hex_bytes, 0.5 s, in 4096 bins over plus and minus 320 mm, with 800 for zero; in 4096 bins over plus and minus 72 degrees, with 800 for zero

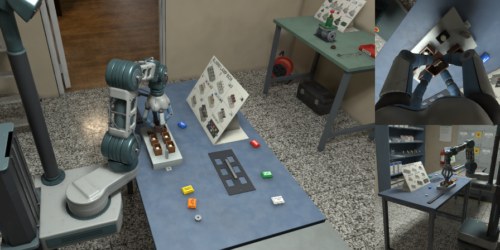R -104 911 1223, 0 100 0, 93 0 37, 30, tips 0 -26 156, 29 0 157, 0 23 155, -30 0 157. Base. Camera 1045, 2 60 80, 100 -3 0

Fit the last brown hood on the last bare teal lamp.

90577E876809804856D35800800800800800800800800800800800800800800800
